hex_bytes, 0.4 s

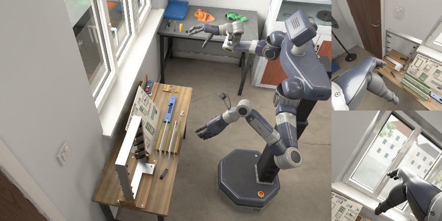R 176 891 1352, -68 74 1, -73 -67 13, 96, tips 15 -12 123, 21 106 124, 4 106 125, -13 107 122, -28 104 102. L 197 1079 862, -29 80 52, 74 -16 65, 96, tips 15 12 123, 21 -106 124, 4 -106 125, -13 -107 122, -28 -104 102. Base. Camera 1617, -1 74 67, 100 1 0

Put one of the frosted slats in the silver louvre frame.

74F5C8994AF18B777F0008008008008008008008008008008008008008008008007FF8047FC800800800000800800800800800800800800800800800800800800800800800800
